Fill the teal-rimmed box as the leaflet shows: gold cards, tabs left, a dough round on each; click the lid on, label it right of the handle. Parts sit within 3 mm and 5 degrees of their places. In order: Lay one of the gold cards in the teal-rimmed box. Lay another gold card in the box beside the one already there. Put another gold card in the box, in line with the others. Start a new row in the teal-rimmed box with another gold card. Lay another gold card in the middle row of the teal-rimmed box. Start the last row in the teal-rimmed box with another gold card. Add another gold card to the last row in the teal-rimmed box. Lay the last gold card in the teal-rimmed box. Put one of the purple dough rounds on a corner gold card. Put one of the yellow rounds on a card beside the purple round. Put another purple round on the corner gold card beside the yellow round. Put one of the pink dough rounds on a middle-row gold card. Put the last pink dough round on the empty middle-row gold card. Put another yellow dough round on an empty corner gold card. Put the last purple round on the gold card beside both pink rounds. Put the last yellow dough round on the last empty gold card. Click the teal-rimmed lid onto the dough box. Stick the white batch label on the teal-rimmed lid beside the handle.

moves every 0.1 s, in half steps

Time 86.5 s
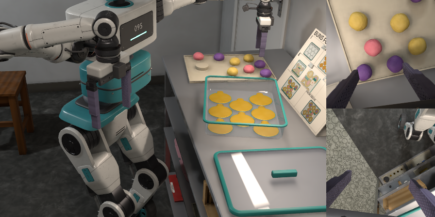C529 R458659521500600500553500585128e385606526 L608699738500600498506502600097e534633751

L527522552
L517524528
L509516510
hold
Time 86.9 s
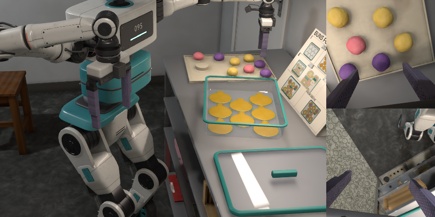C529 R458659521500600500553500585128e385606526 L612703746500600498508502600097e537634748

hold
hold
hold
L500520500503500499469
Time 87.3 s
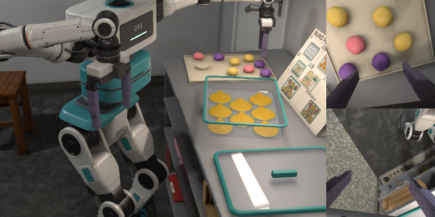C529 R458659521500600500553500585128e385606526 L612703745500600499508501600097e537634748

L499542502
L497556501
L497560501500502500500
L497550501
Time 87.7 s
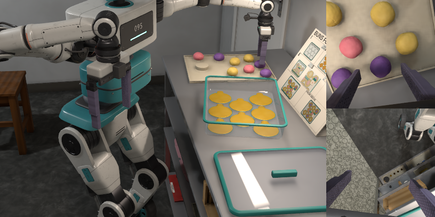C529 R458659521500600500553500585128e385606526 L612714746500600500509500600078e537636748

L499536502
L500524500
L500516500
L500508500
